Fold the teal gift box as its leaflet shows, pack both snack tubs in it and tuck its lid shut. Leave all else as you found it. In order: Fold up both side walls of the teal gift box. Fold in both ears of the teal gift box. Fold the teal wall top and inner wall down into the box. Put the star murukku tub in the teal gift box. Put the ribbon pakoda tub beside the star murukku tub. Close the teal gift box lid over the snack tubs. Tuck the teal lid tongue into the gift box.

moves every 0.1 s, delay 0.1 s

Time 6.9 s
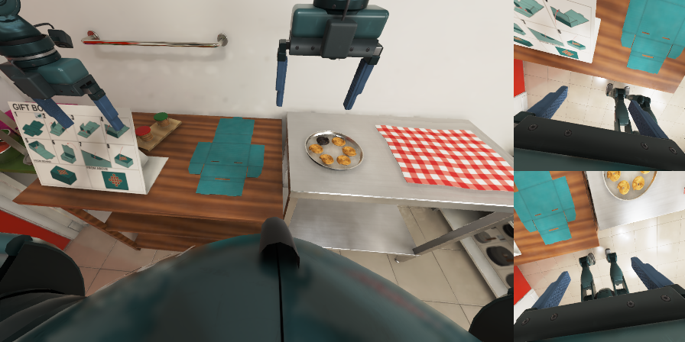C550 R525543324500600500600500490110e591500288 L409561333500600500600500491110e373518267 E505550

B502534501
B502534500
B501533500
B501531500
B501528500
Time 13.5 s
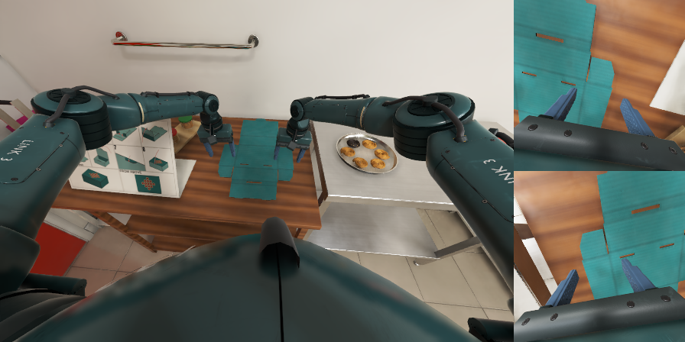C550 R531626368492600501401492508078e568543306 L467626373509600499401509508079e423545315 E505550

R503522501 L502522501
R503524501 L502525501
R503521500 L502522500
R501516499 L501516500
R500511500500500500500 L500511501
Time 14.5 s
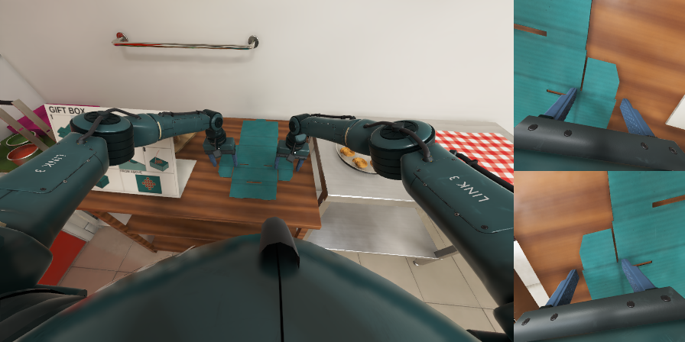C550 R532639369493600501401493508078e563554306 L468640374508600500401508507079e429554315 E505550

R499501502 L502501500
R497500503 L504500500
R494500503 L506500500
R493500501 L507500500
R494500500 L506500500
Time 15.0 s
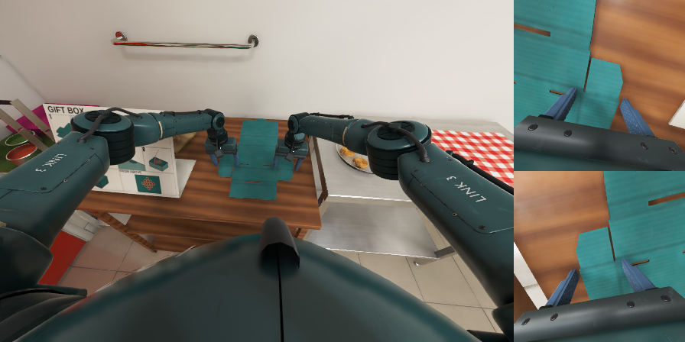C550 R530639369492600501401492508079e561554305 L470640373508600499401508508079e430554315 E505550

R496497500 L503497500
R497495497e504491502 L502494497
R496495485e518481502 L500495485500500500497e483488499
R495497472 L499498471e473484496
R494498462e533482498 L498499463500501499500
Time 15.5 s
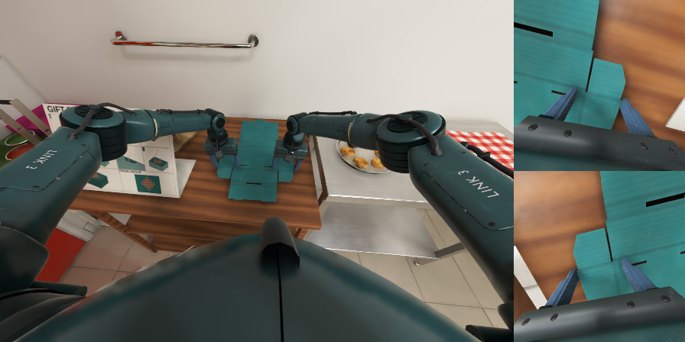C550 R529637363492600501401492508079e567547306 L469639367507600500401507507077e423550314 E505550

R492498458 L497499459
R491498457 L497499457
R492498457 L497499457
R492499456e519492495 L497500457e477490490
R492499457 L498500458500500499500
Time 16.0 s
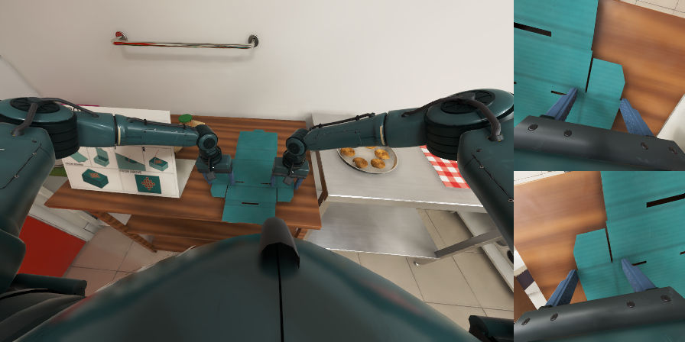C550 R526637340493600501401493508079e581540303 L466639345508600500401508508077e408544309 E505550

R492499456499500502500 L498499457
R492498457e514500495 L497499457
R492499456e513504495 L497500457500501499500
R492499457e508501497 L498500458
R493499457500501501500e503497499 L498499457
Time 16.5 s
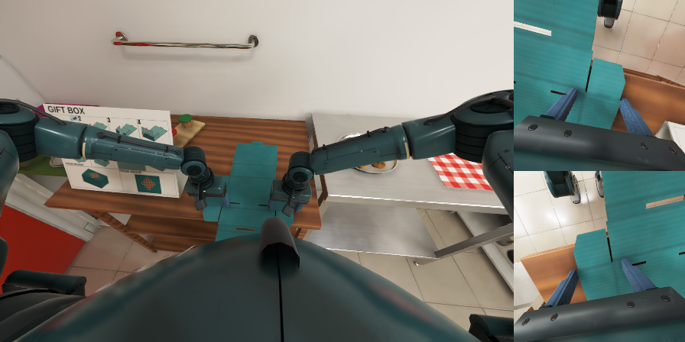C550 R523637316492600501401492508079e587539301 L463639321507600500401507508077e398542303 E505550

R492499457 L497499458
R493500469 L498501469
R496503486 L501504486
R498504497
L503501499
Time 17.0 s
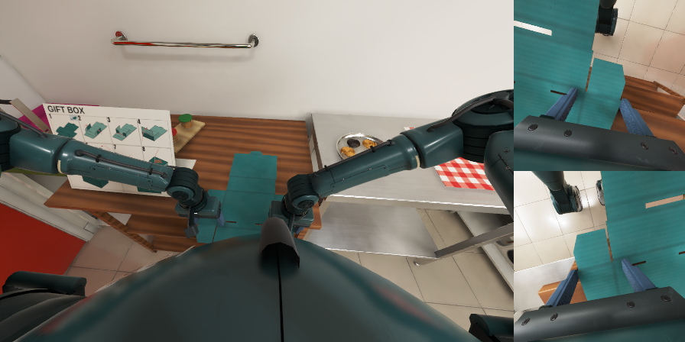C550 R521638303492600501401492509079e587539301 L462639308507600499401508508077e394543300 E505550

L502500499
hold
R497499500500499501497
R498501500500500504500 L502501500500500495500
R500503500501500510500 L501502500499501490497e484506485
R501504500502501513500e529514485 L500504500499501487500
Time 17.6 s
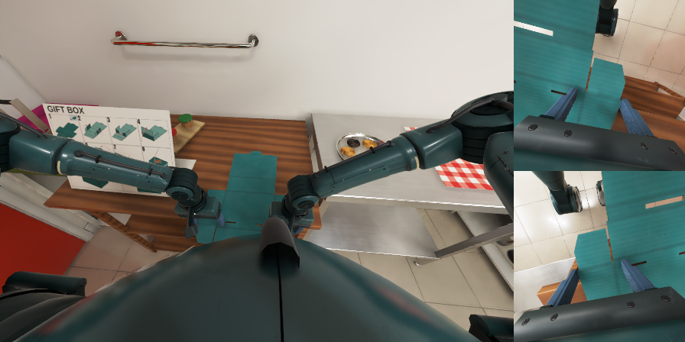C550 R521639303488599501401488509077e590540299 L461640309512599499401512509077e391545297 E505550

R502506500501501513492 L500505500499501487492
R501504500500500505500 L500502499500501495500
R497498500500500492500 L504497499501501508500
R496495500499500485500 L503495500501500515500
R496494501498500484497 L503494501502500516500
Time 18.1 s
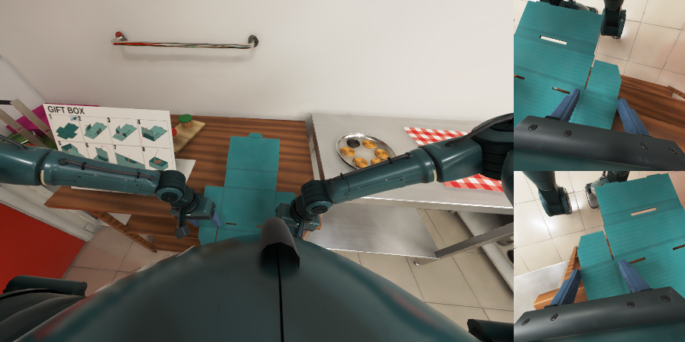C550 R523640303486599501401486510070e590542299 L461641308514599498401514510069e392545298 E505550

R497495501499500484500 L504493500502500516500
R496495501499500485494 L504493500502500515492
R495492501 L505493500501500507500
R492490502501499506493 L508491500500501494489
R489488502502499515500 L511488500499501485500
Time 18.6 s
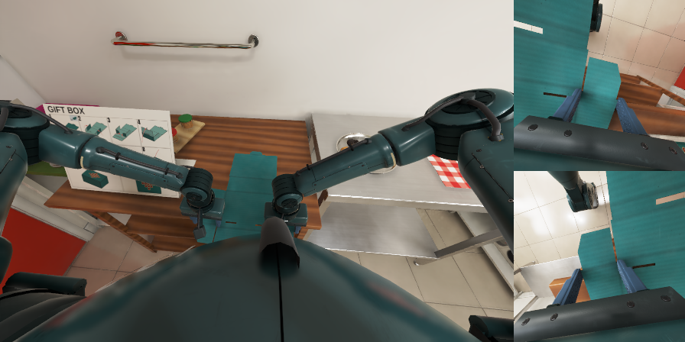C550 R523637303511599498401511511060e581539303 L460638308490599501401490509060e399544304 E505550

R486486503502500518489 L514487500499501482489
R484486506502500520500e527497489 L517487502498501481500
R478485511503499523490 L524487506498502478490
R474487517503498522500 L528488511498502478500
R478492520502499517500 L526492515498501482500
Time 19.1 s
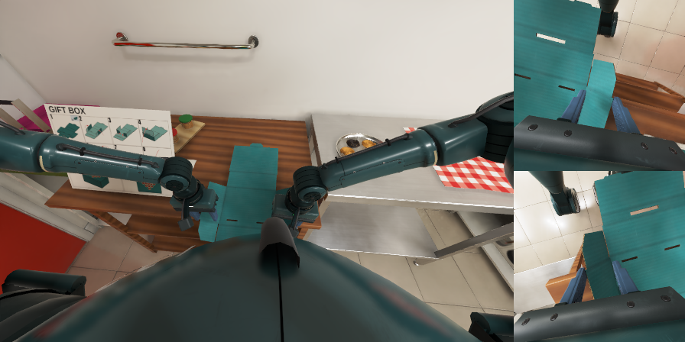C550 R518629307480598502403480510042e594538298 L466630311519598498402519510042e389542296 E505550

R486493516501500513500 L518493513499500486500
R489494512501500511500 L513495509499500488500
R489498509501500510500 L508498506499500492500
R487500505501500510500
R487502502501500510500
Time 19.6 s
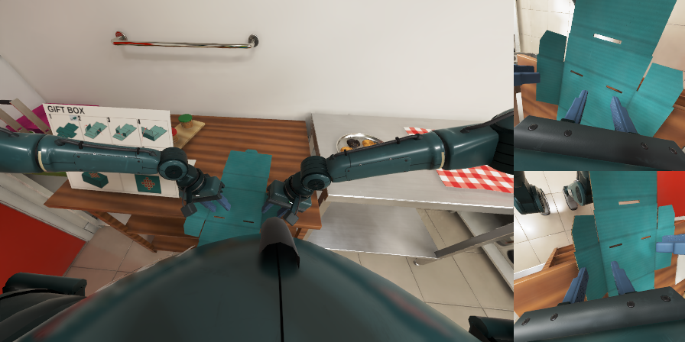C550 R510627313459591504409459509042e598542295 L473628316539592496408539509042e388543295 E505550

R488504501501500509500
R489508501501501509500
R491512501501501509500
R495511501501500507500 L505501500500500498500
L511501499500500494500
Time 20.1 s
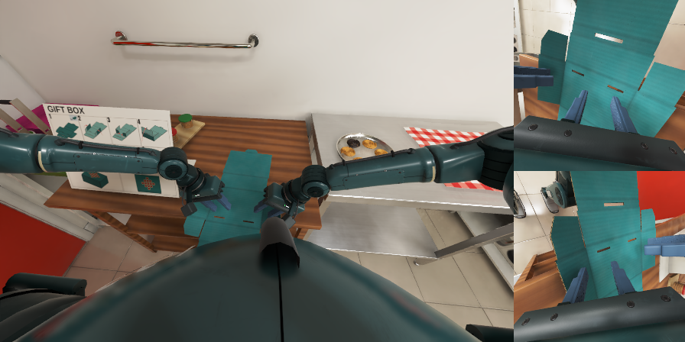C550 R504631314444583506418444509042e599550293 L473628316539592496408539509042e388544295 E505550

R500501500 L513502498499501491500
L512504499499500491500
L511507499499500491500
L509509499499500491500
L506508500500500493500
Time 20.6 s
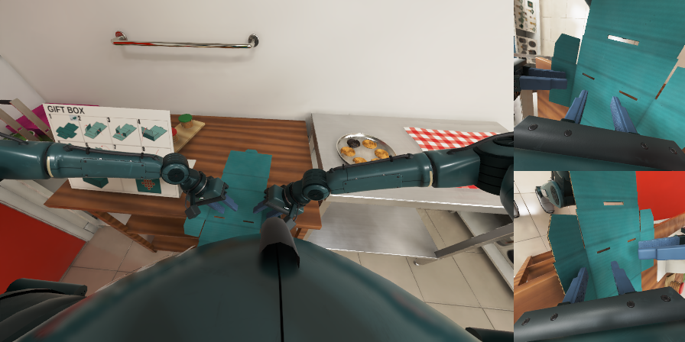C550 R504632314443582506419443508042e599550293 L480630315553584494416554508042e388549294 E505550

hold
L500500500500500499500
hold
hold
R497498500499501497500
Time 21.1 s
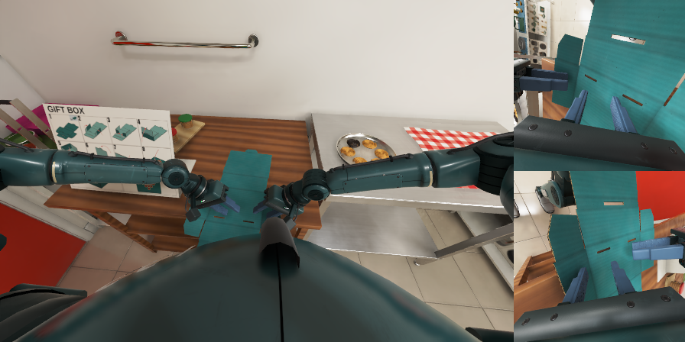C550 R504632314443582506419443508042e599550293 L481632315557582494419557508042e388550293 E505550

R492494500499503492500
R489490500499504489500
R489489500499504489500
R495492499499503491500
R503495499499501493500
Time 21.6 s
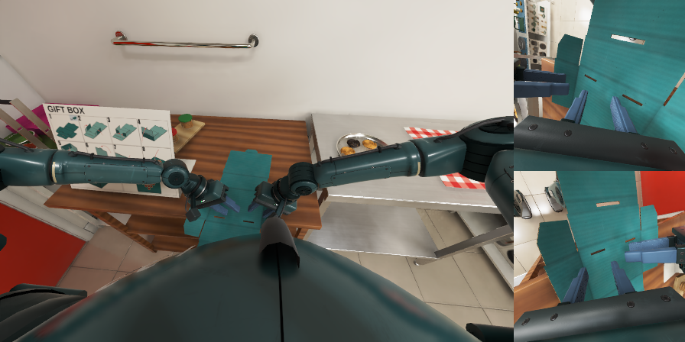C550 R500628314457590507411456514042e590545299 L481632315557582494418557508042e388550293 E505550

R502498500499500499500
R493500501500500505500e499502500
R488503502501500508500
R487504502502500509500
R489508502502500509500
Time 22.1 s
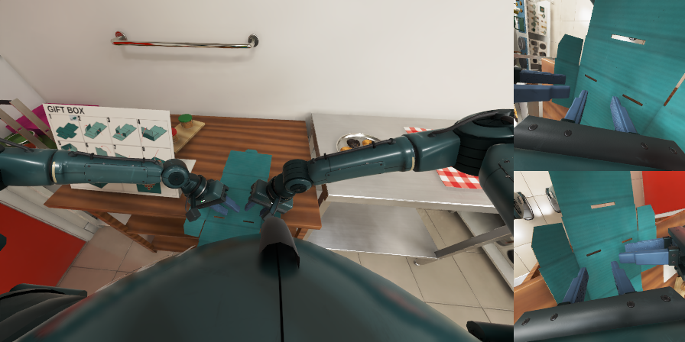C550 R497628314453588508413452514042e590547299 L481632315557582494418557508042e388550293 E505550

R492512502501500509500
R495511501501500507500
hold
hold
hold
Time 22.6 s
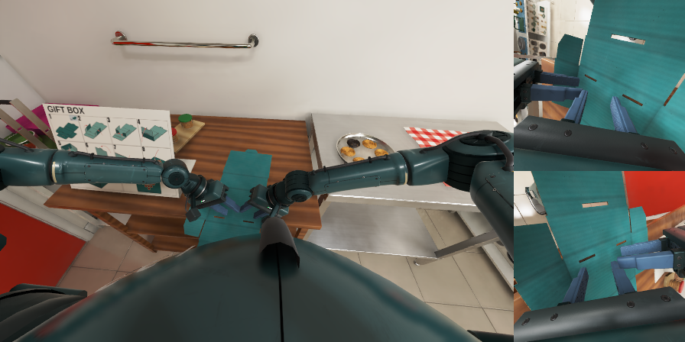C550 R494632315443582509419442513042e591553297 L481632315557582494418557508042e388550293 E505550

hold
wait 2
R502498500499500497500 L491498502500501503500
R505495499499500494500 L482496504501502506500
R505494499499500493500 L479496504501503507500
R505494499499500493500 L479496504501503507500e496490497
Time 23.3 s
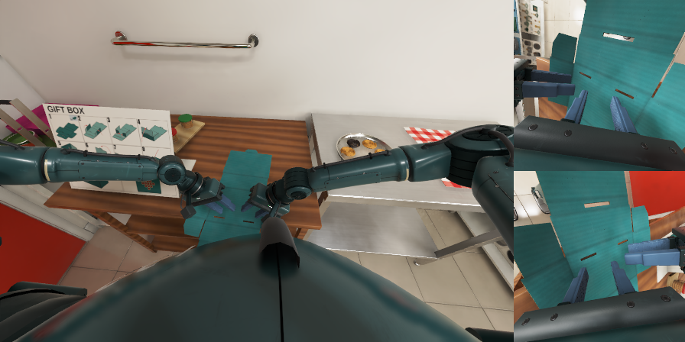C550 R496630315449586508415448514042e590550299 L475630317551586494415551511042e386548292 E505550

R505494500499500493500 L479496505501503507500e497489498
R506495498499500493497 L479496503500503507497
R511500490499500492500 L477500497501501508500
R517504482498500491496 L476504489502500509500
R520506479498500490500 L475506486502500510500
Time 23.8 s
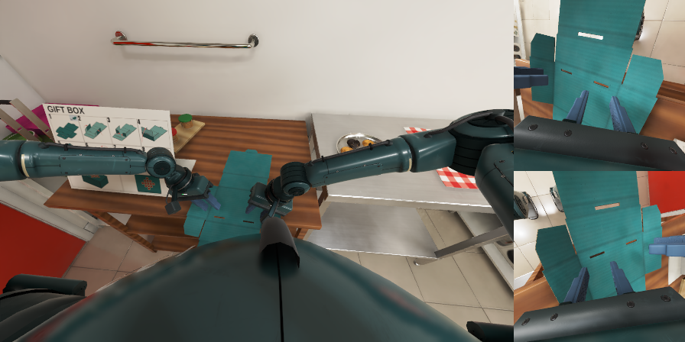C550 R501629310463593506409462515038e589545300 L462630316537593494409538515039e382543288 E505550

R518506479498500490495 L476506486501500510494
R510503480499500492500 L484504484501500508500
R500501482499500494495 L494500483501500506495
R496500482499500494500 L499499482501500506500
R496500483499499494500 L499500484501499506500
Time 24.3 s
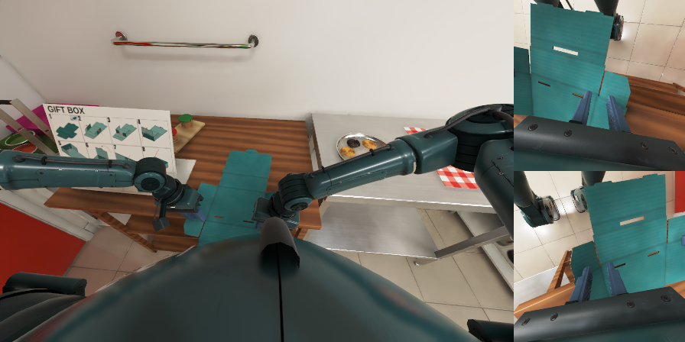C550 R505631300477597504404476516028e585544301 L455631307523597496404524516028e379543284 E505550

R497500490 L500500490
R499500497 L500500497
hold
hold
R507499511499500497511 L497501513500500503513
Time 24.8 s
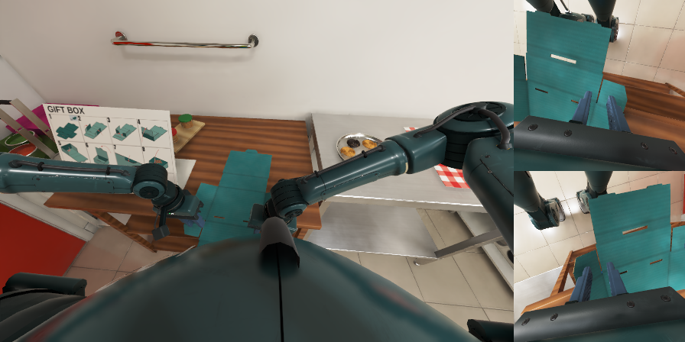C550 R504631297479598503403479516028e583544302 L455631304521598497403521515028e379543284 E505550

R515498523499500494522 L493502526501500507527e512494517
R518498528499500492500 L492503530501500508500
R517498526499500492532 L492503529501500507529
R516497526499500493500 L491502530501500507500
R515499525499500493500e496492502 L492503528501500507500
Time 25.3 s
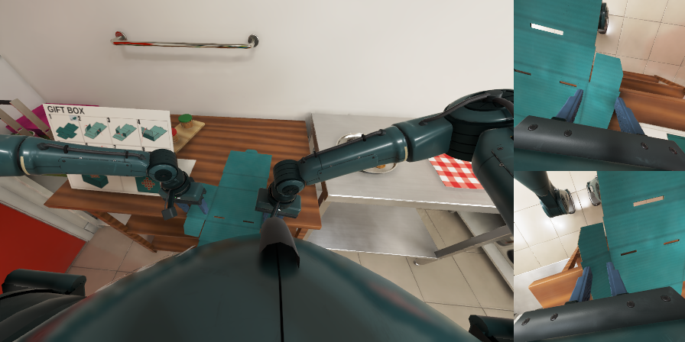C550 R513629311492600501402492516034e583539302 L450633320508600499402508516067e386541293 E505550

R510506516499500494500 L496508517501500505500
R502513505 L500512505
R497517500500500498500 L502514500
R497516500500500498500 L503514500
R497511500 L504509499
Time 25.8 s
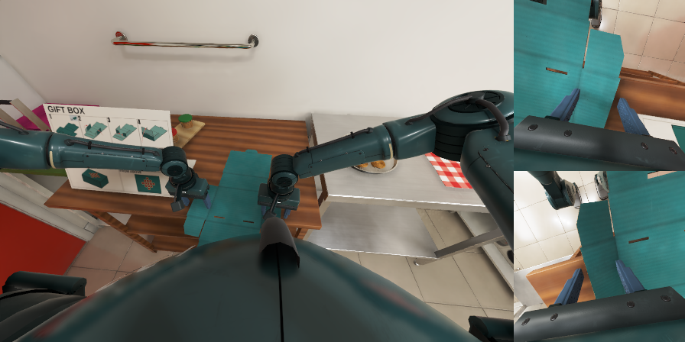C550 R515636315499600500401500516060e579542304 L450639324503600499401503516069e390544297 E505550

R496505501 L504503499
R495503501 L505500499
R495502501 L505500499500500501500
R496500501 L503498500501500506500
L502496500502500511500
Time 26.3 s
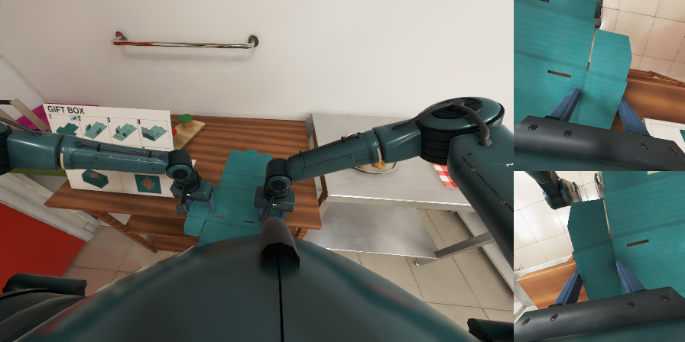C550 R513637315500600500401500516060e576543304 L452639324499600500401499516069e393544299 E505550

R499498500500500500500 L503495500503500514500
R498498500 L503495500502500513500
R497497500501500503500 L503494500500500503500
R496495500501500505500 L504493499499500492500
R495494501501500506500 L505492498498500488500e483495488
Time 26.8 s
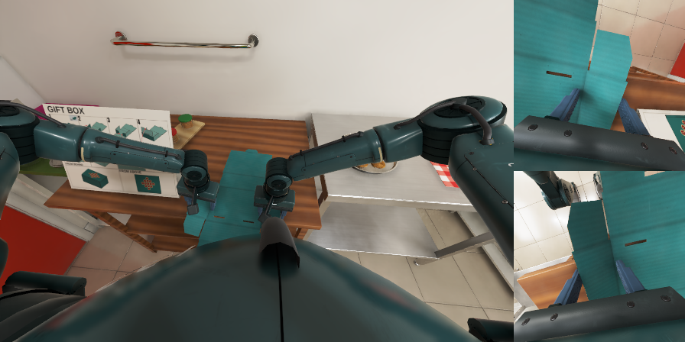C550 R512636315497600500401497516060e578543304 L453637324489599502402488516069e397543303 E505550

R495494501501500506500 L506492499498501488500e485493489
L505495500499501492500e491497493
R497499500500500502500
hold
R498500500
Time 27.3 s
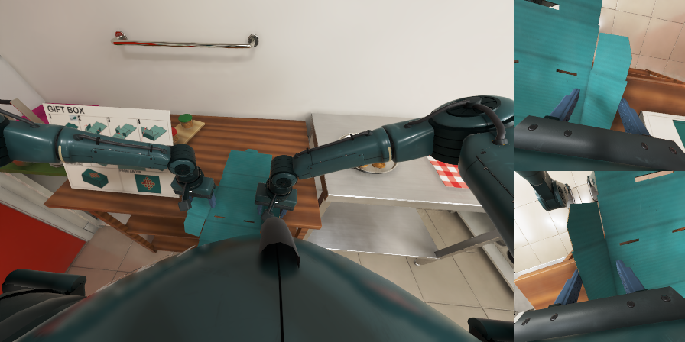C550 R512634315492600501402492516060e580542303 L454634324499600500401499516069e393541300 E505550

R498500500 L503498499500500498500
R497499500501500504500 L503496499499500494500
R497498500501500506500 L504495499498500490500
R496497500501500506500 L505494499498500488500
R496497500501500507500 L506493499498500487500
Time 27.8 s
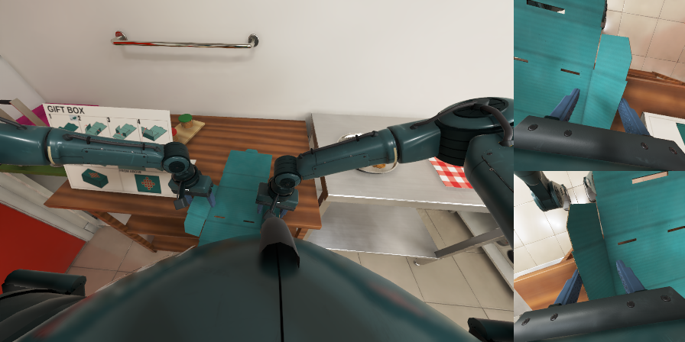C550 R511634315487599502402487516060e583542302 L455633323510599498402510516069e389542296 E505550

R494494501501500510500 L508490498497501484500
R491491501502500513500e517500493 L510487498497501481500
R487489502502500513500 L513488498498500483500
R486489502502500510495 L515490498498500488495
R485491502501500507500 L516494497
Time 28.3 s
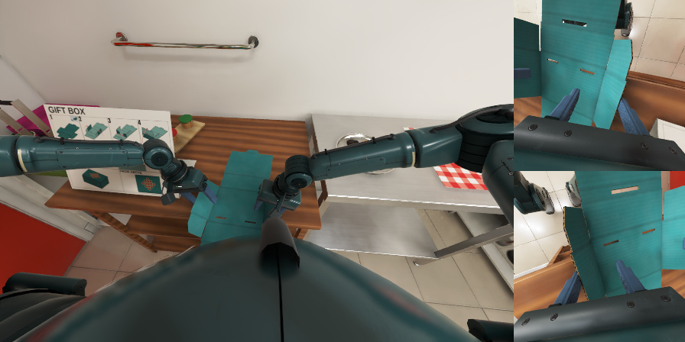C550 R507630316468595506407468515056e590543299 L459627323536593494408537515067e383543289 E505550

R486494502500500505486 L516498497500500497483
R489497501500500504500 L513503498
R492499501501500505500 L508505498
L505504499
hold
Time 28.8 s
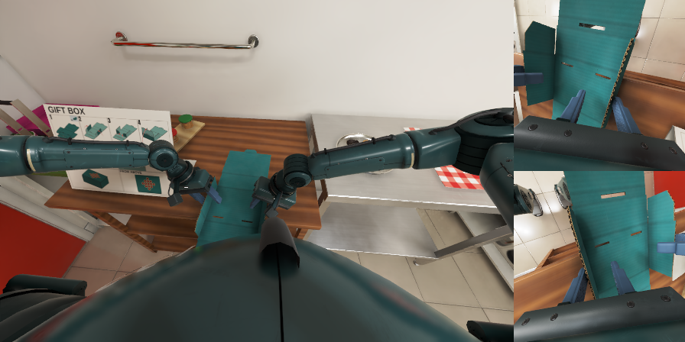C550 R503628317462592506409462515042e590545299 L464628322538592494409538515050e385544291 E505550

hold
hold
L503502499499501496492
L505504499498501492500
L508506499498500490500
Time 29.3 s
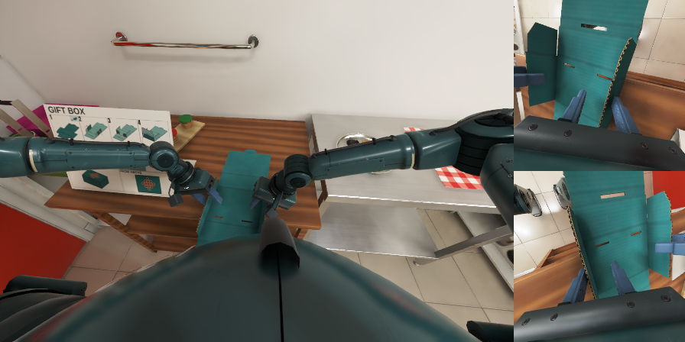C550 R502628317462592506409461515042e590545299 L466629322543590493411543515042e384545290 E505550

L511507499498500490500
L511509498499500490500
L509512499499500491500
L505509500499500494500
L502507500
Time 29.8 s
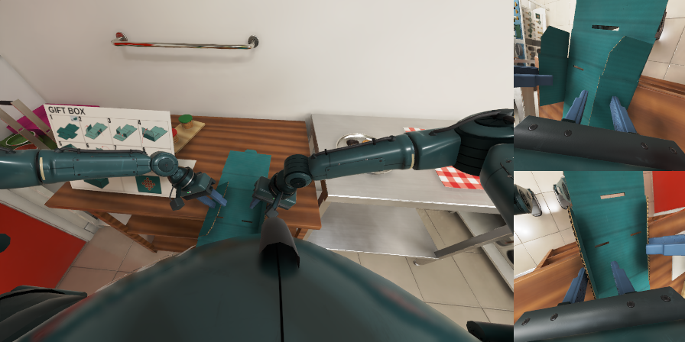C550 R503628317462592507409461515042e590545300 L470632322556582491419557513041e384550289 E505550

L501507499
hold
hold
hold
hold
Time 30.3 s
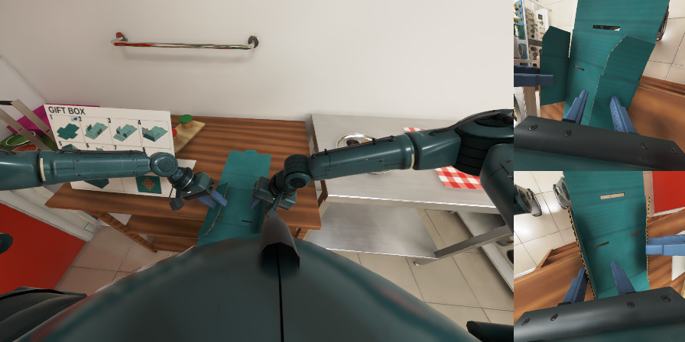C550 R502628317462592507409461515042e590545300 L470632322556582491419557513041e384550289 E505550

hold
hold
hold
hold
hold
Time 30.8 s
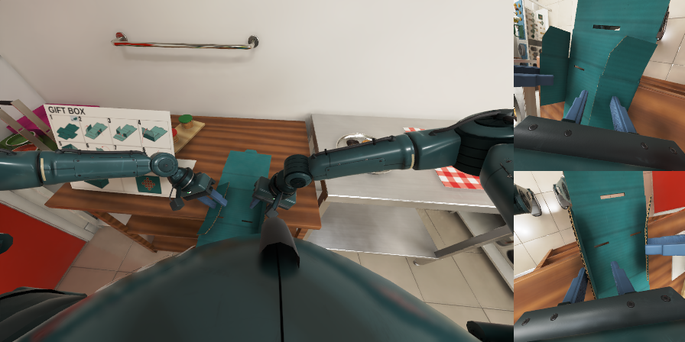C550 R502628317462592507409461515042e590545300 L470632322557582491419557513041e384551289 E505550

hold
hold
hold
hold
hold
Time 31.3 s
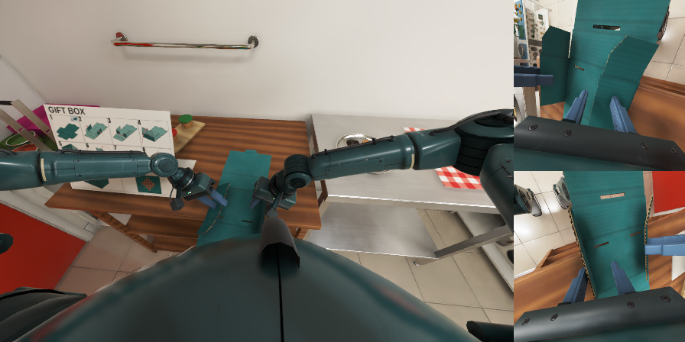C550 R502628317462592507409461515042e590545299 L470632322557582491419557513041e384551289 E505550

hold
hold
hold
hold
hold
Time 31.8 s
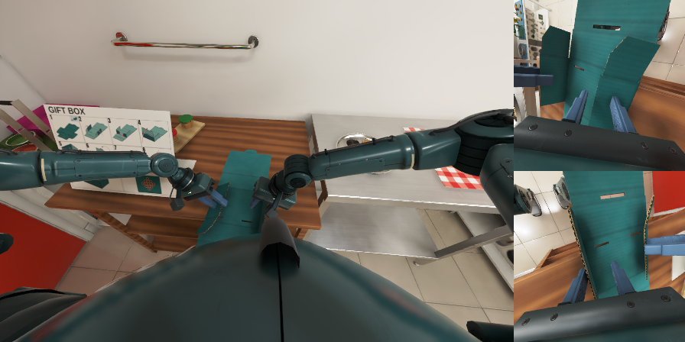C550 R502628317462592507409461515042e590545299 L470632322557582491419557513041e384551289 E505550

hold
R495499501500500501500
R492499501500500503500
R489500502501500505500
R487501502501500507500
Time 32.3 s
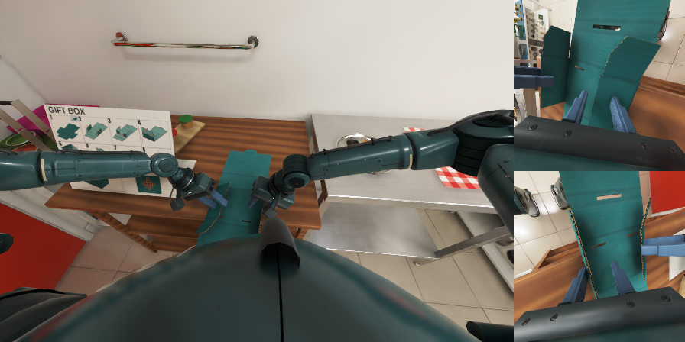C550 R500628317459591507410458515042e589546300 L470632322557582491419557513041e384551289 E505550

R486503502501500508500
R487506502501500509500
R489510502501500510500
R492512502501500509500
R496509501501500505500
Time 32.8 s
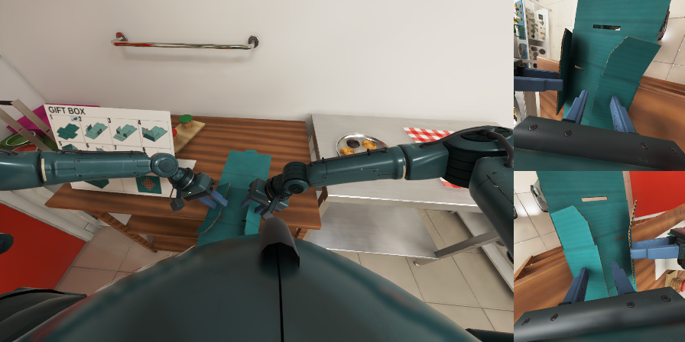C550 R494631318445583509418444513041e590553298 L470632322557582491419557513041e384551289 E505550

hold
hold
L499504500500500501500
R503501500499500496500 L496502500500500505500
R506498499498500492500 L492499501501500508500
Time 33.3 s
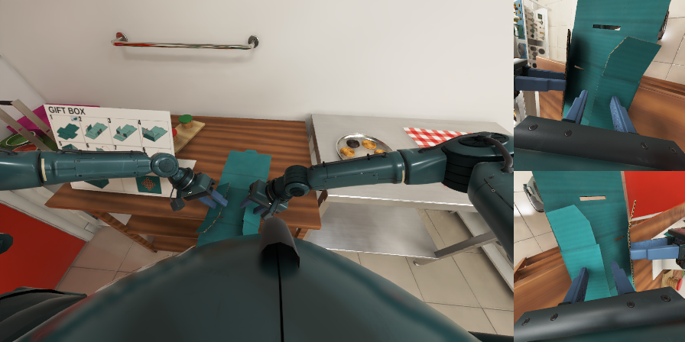C550 R494631318446583509418445513041e590553298 L469632322554584491417555513042e384550290 E505550

R508495499498500490500 L491495502502500510500e503488506
R509494497498500489500e492483507 L490494501502500511497e502486505
R513499488498500490500e496486504 L485498493502500510500e498489499
R517504479498500490496 L477504486502500510500
R519506474498500490500 L473506483501500510500
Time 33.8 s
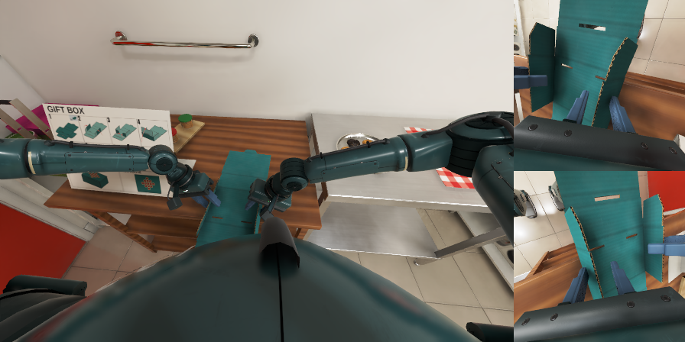C550 R501630313463593506409462516038e588546300 L461631319537593494409538515039e383544289 E505550

R517505475499500490495 L475505483501500510494
R510504477499500492500 L484504481501500508500
R500501478499500494495 L494501479501500506495
R495500478499500494500 L497500479501500506500
R495500480499500494500 L498500480501500506500
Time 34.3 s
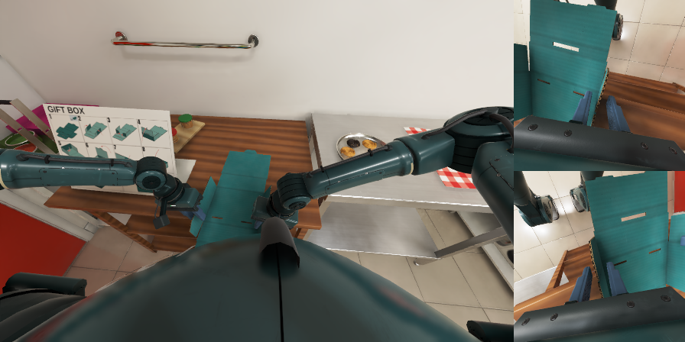C550 R504631300476597505404476516028e585545301 L454632308523597496404524516028e379543284 E505550

R497500488 L499500488
hold
L501500500500500500500
hold
hold
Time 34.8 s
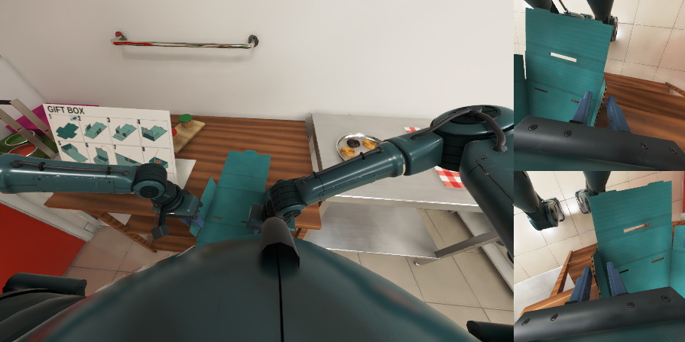C550 R503631297479598504404479516028e583545302 L454632305520598497404521516028e379543284 E505550

R500499511500500502504 L503504511500500501500
R500498523500500504509 L506507522500500503500
R500498528501500505500 L508508526500500503500
R500498526501500505505 L508507526501500503500e518500521
R500498526501500506500 L507507526501500503500e519501520
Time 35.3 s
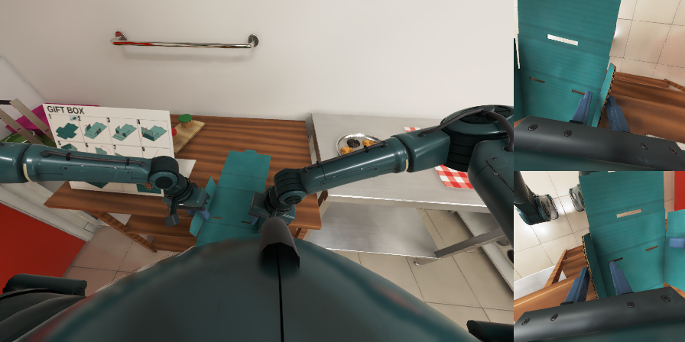C550 R504630308473596505405472516042e586544301 L457635315516599497403516516028e387544293 E505550

R500498525501500505500 L507507524501500503500e517501517
R500498516501500503500 L506508514501500503500
R499499506501500502500 L504508504501500504500
R498499502 L503508500501500505500
R497499502500500502500 L503507500501500504500
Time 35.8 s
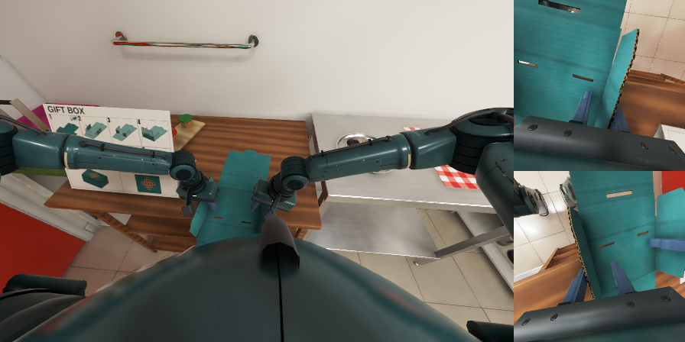C550 R503629315467594506407467516042e588545300 L460640322509600499402509517028e394545300 E505550

R493497503500500505500 L502504500
R489496503501500507500 L501502500500500501500
R486497502502500508500
R486499502501500508500e499504500
R487502502501500508500e498506500
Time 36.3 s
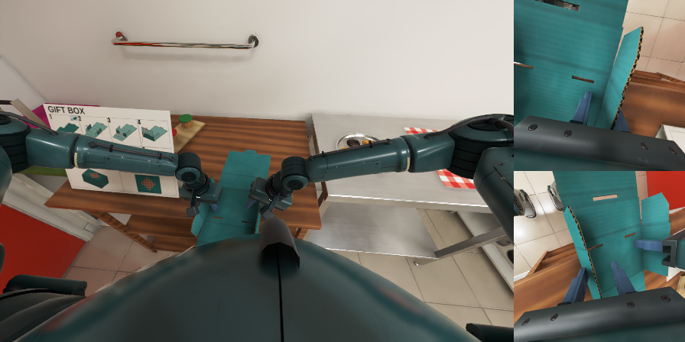C550 R497628317456589507412455515042e589547300 L460640322507600499402507517027e396546301 E505550

R488505503502500508500e500512498
R489510502502500509500
R492514502501500509500
R497511501
R500508500500500501500
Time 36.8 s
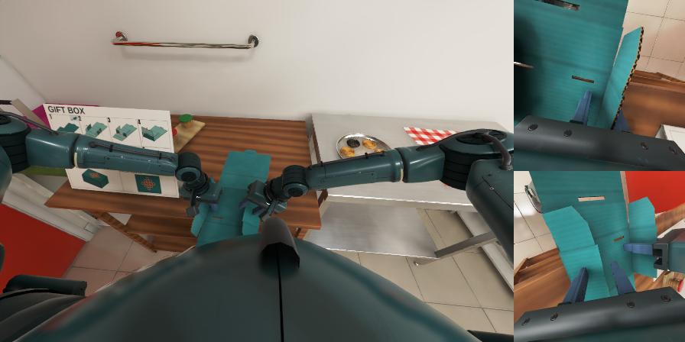C550 R492631318443582510419443514042e590553298 L460640322506600499402507517027e396546302 E505550

hold
hold
hold
hold
hold
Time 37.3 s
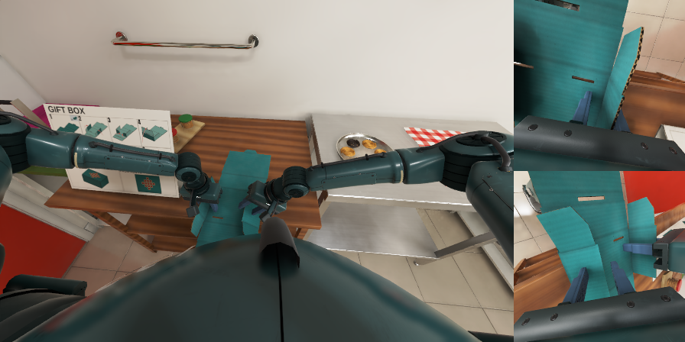C550 R492631318443582510419442513041e590554298 L461640322507600499402507517027e396546302 E505550

hold
hold
hold
hold
hold
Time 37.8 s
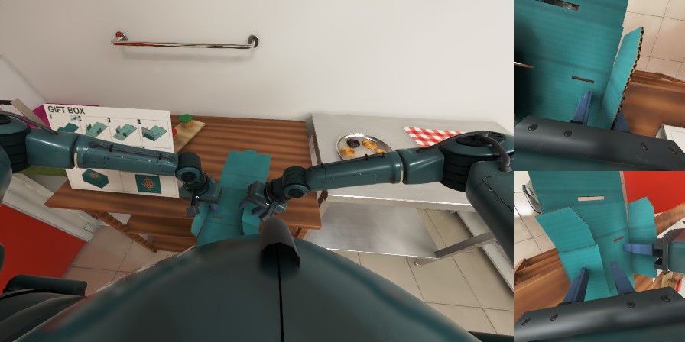C550 R492631318443582510419442513041e590554298 L461640322507600499402507517027e396546302 E505550

hold
hold
R505502500499500495500 L499496500500500497500
R510498499498500491500 L498491500499500494500
R511494498498500490500 L496487500499500493500
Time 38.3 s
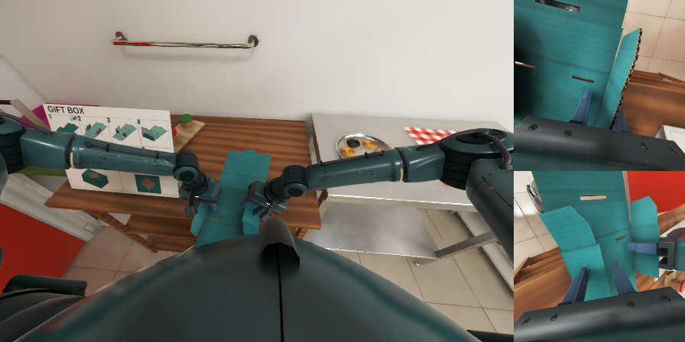C550 R494631317449585509416448514042e589551299 L460638322511599498402511517028e393545299 E505550

R511493496498500490497 L496487498499500493500
R514498488498500489500 L495490491499500495500
R517504479498500490497 L494493483499500497500
R519506476499500490500 L494493480499500498500
R518506476499500490495 L495493480500500498500
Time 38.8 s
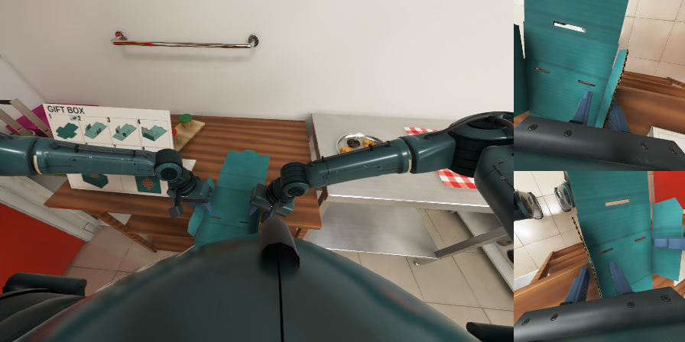C550 R503630309466594506407466516038e589546300 L457633316519598497403520516028e385543291 E505550

R509503477498500492500 L495496479
R500501478498500493495 L496499478
R495500479499500494500 L497501479
R495500480499499495500 L497501480e494499492
R497500487499499497500 L498501488e497498496
